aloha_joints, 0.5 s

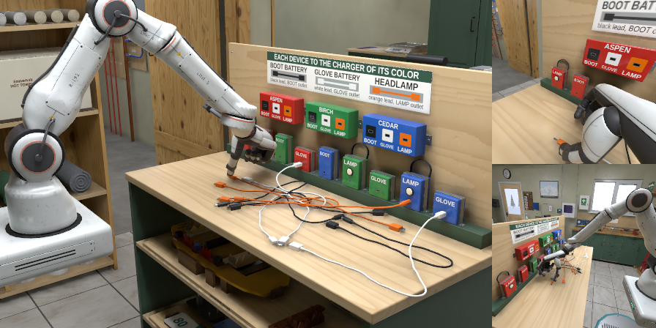R joints 9 28 108 -87 -43 108, 689 87 41, 0 46 -89, 96 24 12, 37, tips 22 20 176, 24 94 156, 9 62 105, -14 57 94, -30 55 85. Torso joints 517. Base. Camera -276 -1300 570, 55 78 -30, 81 -58 -2
[0.161, 0.494, 1.890, -1.511, -0.754, 1.882, 0.27, 0.022, 0.020, 0.176, 0.024, 0.094, 0.156, 0.009, 0.062, 0.105, -0.014, 0.057, 0.094, -0.030, 0.055, 0.085, 0.517, 0.000, 0.000, 0.000]

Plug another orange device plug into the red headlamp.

[0.198, 0.507, 1.858, -1.685, -0.780, 2.056, 0.15, 0.023, 0.034, 0.156, 0.025, 0.088, 0.157, 0.009, 0.062, 0.106, -0.014, 0.057, 0.094, -0.030, 0.056, 0.085, 0.517, 0.000, 0.000, 0.000]
